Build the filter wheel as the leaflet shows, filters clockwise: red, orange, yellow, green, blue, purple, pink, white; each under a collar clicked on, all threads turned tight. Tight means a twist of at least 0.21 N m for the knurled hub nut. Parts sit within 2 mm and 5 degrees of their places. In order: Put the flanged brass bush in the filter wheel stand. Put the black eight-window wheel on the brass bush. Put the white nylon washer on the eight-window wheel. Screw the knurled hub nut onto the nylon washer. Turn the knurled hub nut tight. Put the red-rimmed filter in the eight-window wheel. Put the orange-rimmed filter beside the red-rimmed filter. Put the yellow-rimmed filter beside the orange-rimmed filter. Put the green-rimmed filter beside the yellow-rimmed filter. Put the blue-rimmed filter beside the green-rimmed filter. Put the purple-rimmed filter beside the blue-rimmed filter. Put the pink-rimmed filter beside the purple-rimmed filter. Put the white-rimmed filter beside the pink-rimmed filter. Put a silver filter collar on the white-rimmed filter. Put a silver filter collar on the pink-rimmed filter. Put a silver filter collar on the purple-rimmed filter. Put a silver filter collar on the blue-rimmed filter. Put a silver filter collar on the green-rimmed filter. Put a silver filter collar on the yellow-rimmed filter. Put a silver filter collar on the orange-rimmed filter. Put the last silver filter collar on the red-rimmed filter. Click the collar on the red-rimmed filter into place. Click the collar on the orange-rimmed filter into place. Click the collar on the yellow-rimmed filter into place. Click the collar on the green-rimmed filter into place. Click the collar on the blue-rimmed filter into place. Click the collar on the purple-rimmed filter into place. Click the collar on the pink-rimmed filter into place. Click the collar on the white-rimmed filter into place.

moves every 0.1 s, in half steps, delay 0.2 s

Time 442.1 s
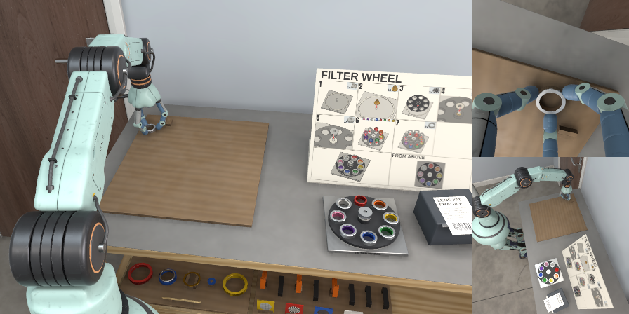C539 R426704538500600500536500593036t500475647i523513647m477513647e427613456

Rt500512496i487492494m515492493
Rt500511496
hold
hold
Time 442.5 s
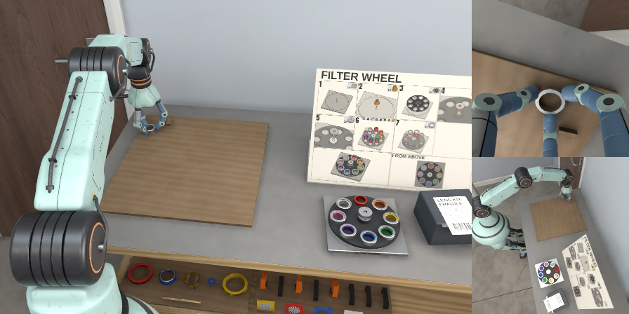C539 R426704538500600500536500593033t500476646i521512646m478512646e427613456

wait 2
R501502499
R501492499
R501478499
R503456497
R512446492500498500500
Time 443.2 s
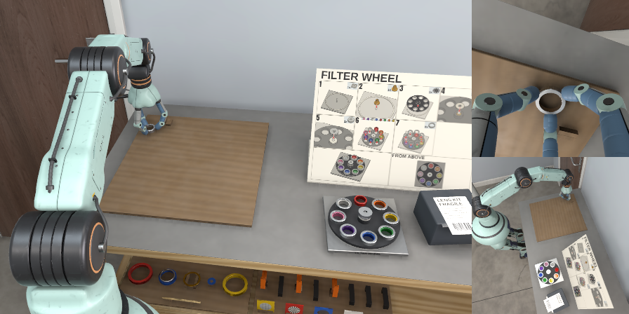C539 R426703538500600500536500593033t500476646i521512646m479512646e427612456

R540450476500496500500
R572462460500492500500
R588478451499490501500m512492495
R592492447499490501500
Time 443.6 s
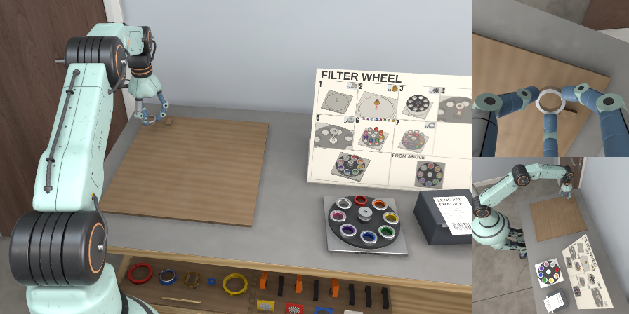C539 R430693536500600500534500594033t500476646i521512646m479512646e429604453

R595500447500490500500
R595500447499490499500
R595500447499490499500
R595500447500490500500
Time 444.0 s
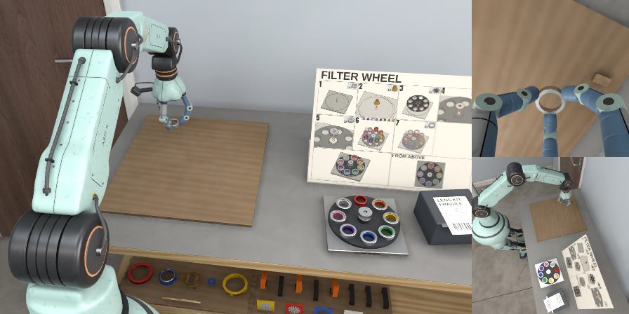C539 R450691524500600500527500596033t500476646i521512646m478512646e439592446

R595500447500490500500
R595500447499490499500
R594500445499490499500
R594500448500490500500
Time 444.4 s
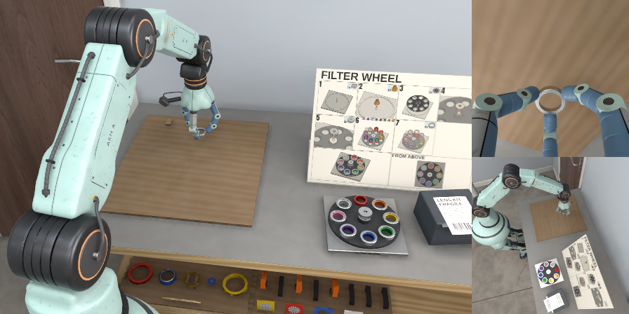C539 R471691512500600501520499598033t500476646i521512646m478512646e448586439

R595500447500490500500
R597500445499490499500
R595500447499490499500
R594500448499490499500
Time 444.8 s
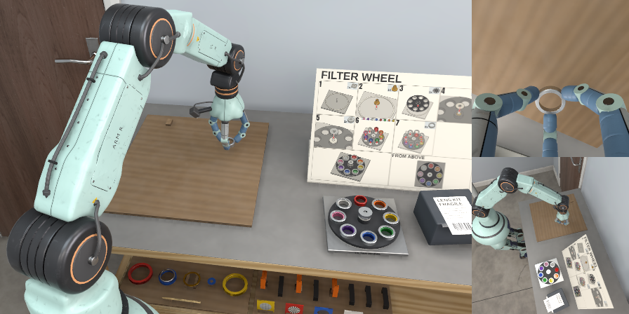C539 R492691500499600501512499599033t500476646i521512646m478512646e457584434

R594500448500490500500
R594500448500490500500
R595500447499490499500
R595500447499490499500
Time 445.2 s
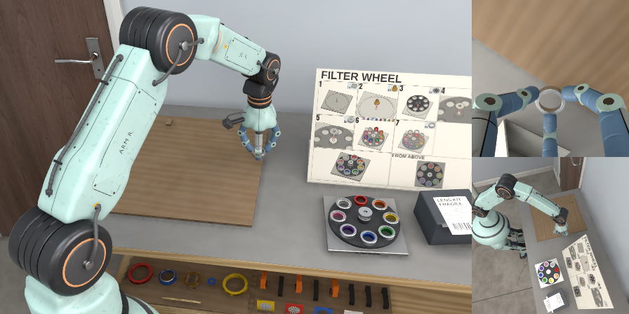C539 R513691489500600500504500600033t500476646i521512646m478512646e467584429

R594500445500490500500
R594500448500490500500
R594500448499490499500
R595500447499490499500
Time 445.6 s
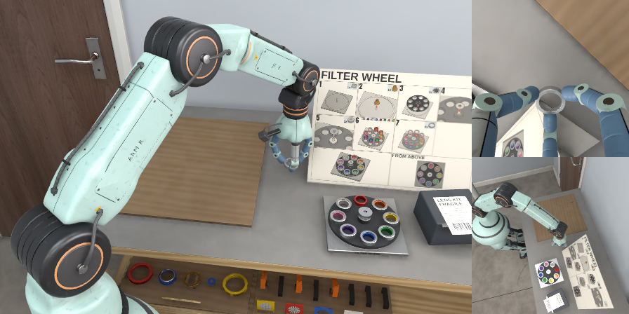C539 R534691476499600500496500600033t500476646i521512646m478512646e477588424

R594500448501490499500
R594502448501490499500t500510496i489492495
R588500451499490499500
R579500456499490499500
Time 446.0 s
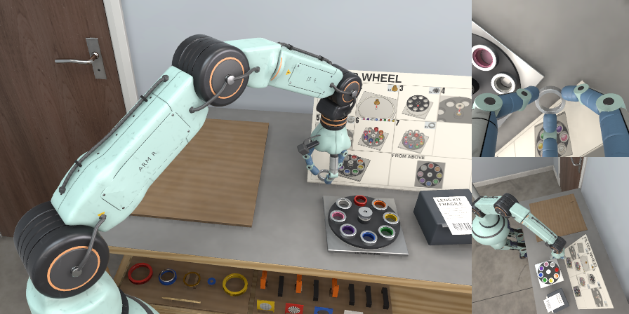C539 R554691464499600500488500599033t500476646i521512646m478512646e489594419

R558500468501490499500
R535502481501490499500
R516500491
hold
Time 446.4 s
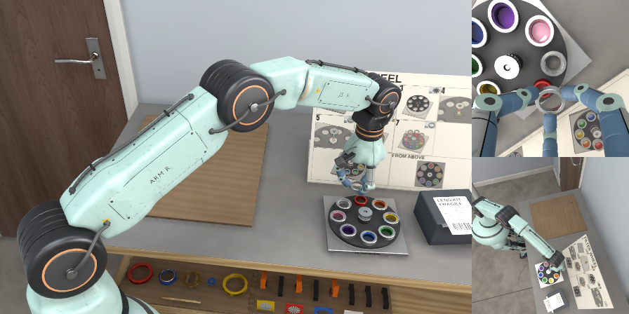C539 R571691455500600500481500598033t500476646i522511646m479512646e498603414

hold
hold
R500512500
R501526501
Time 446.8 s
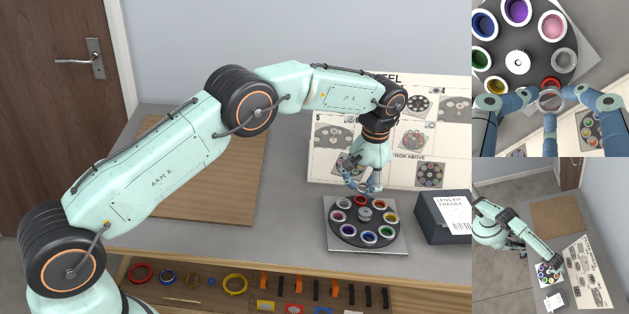C539 R573691454500600500478500598033t500476646i522511646m479512646e499604413

R501538501
R500542500
R499534501
R499520501
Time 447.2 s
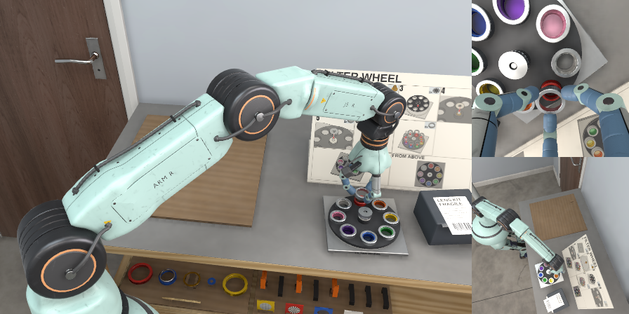C539 R573697454500600500478500598033t500476646i522511646m479512646e500607414

R500510500
hold
hold
hold
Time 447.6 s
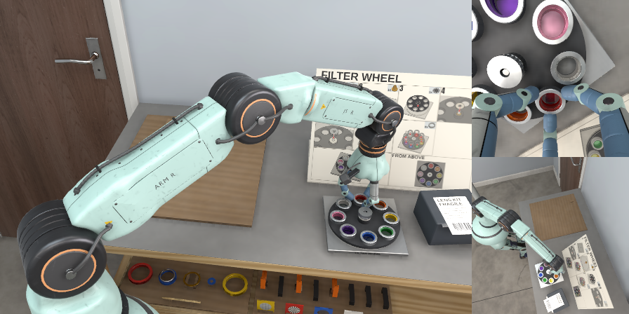C539 R573701454500600500478500598033t500476646i522511646m479512646e501609415

R501500499500502500500
hold
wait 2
Rt500506498i493496498m506496498
Rt500501500i499500500m501500500
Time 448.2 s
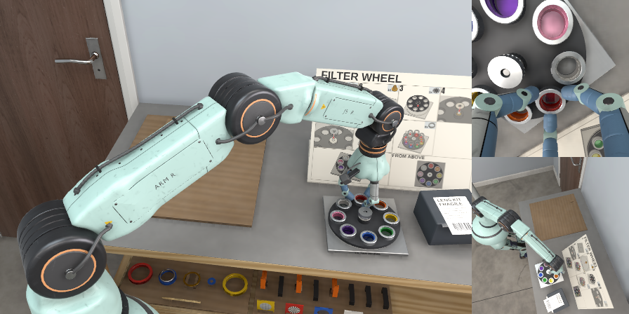C539 R573701454500600500479500598033t500476646i522511646m479512646e501609414

Rt500498500i502501500m498501500
Rt500496500i503501500m497502500
Rt500496500i503501500m497501500
Rt500497500
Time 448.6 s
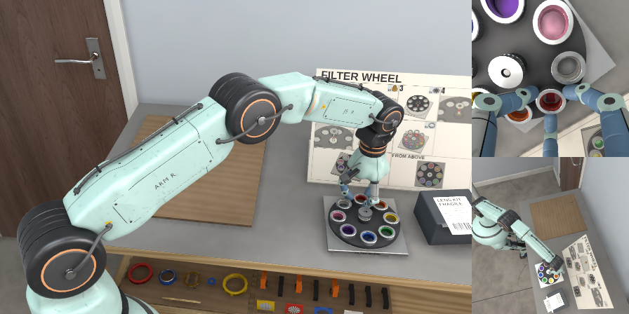C539 R573701454500600500479500598036t500474646i523513647m477513646e501609414

Ri501501500m498501500
Rt500499500i501501500
R500492500t500499500
R500472500t500499500i501501500
R500464500i500501500
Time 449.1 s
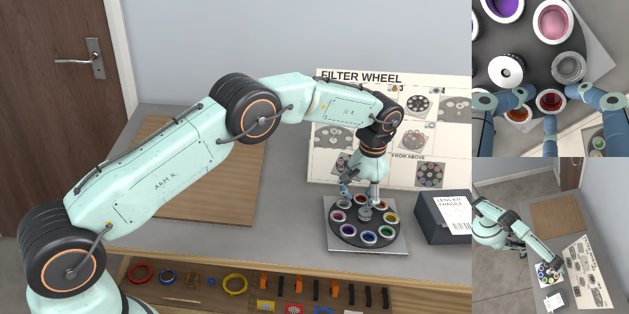C539 R573701454500600500479500598043t500471646i526514647m474515647e501609414

hold
R500496500
hold
hold
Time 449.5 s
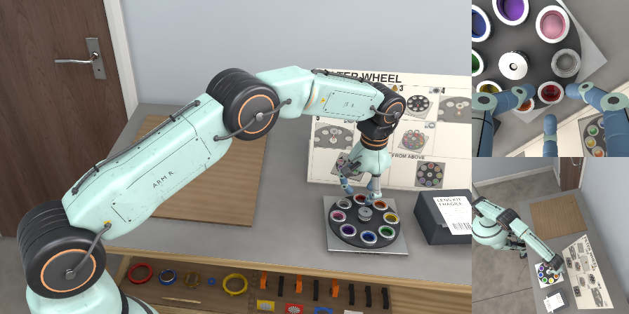C539 R573695454500600500479500598044t500470646i526515647m474515647e500607414

Rt500510500i490495500m509495500
Rt500511500i489494500m510494500
Rt500512500i490494500m510494500
Rt500506498i491495496m508495497
Rt500503500i497498500m503498500
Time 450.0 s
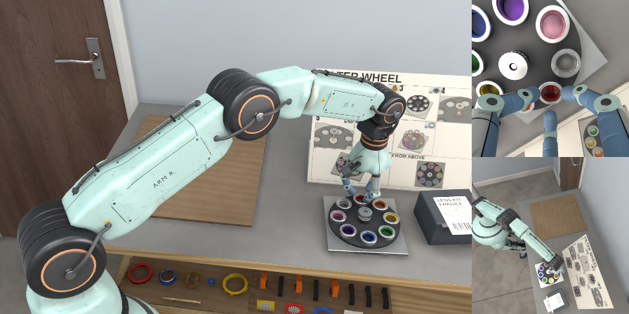C539 R573695454500600500479500598027t500479646i518511647m481511647e500607414

Rt500506498i491495496m508495496
Rt500500501i501501501m500500501
Rt500504498i494497497m506497497
R499502501t500498501i504502502m497502502
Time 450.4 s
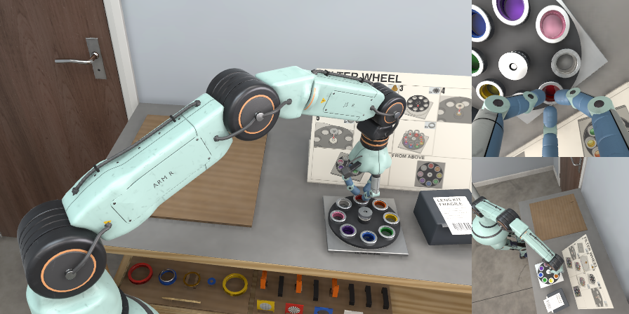C539 R573696454500600500479500598011t500486645i511506645m489506645e500607414

R499510501t500498501
R500518500
R500522500
R501522501
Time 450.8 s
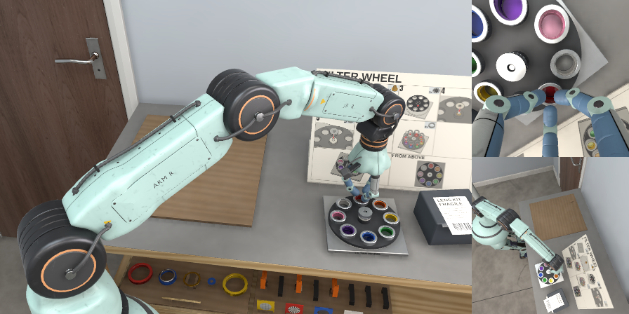C539 R573697454500600500479500598014t500484646i513507646m487507646e500607414

R500526500m499501501
R500528503m498501501
R500526503t500498502i503501502
R500512503m496501502
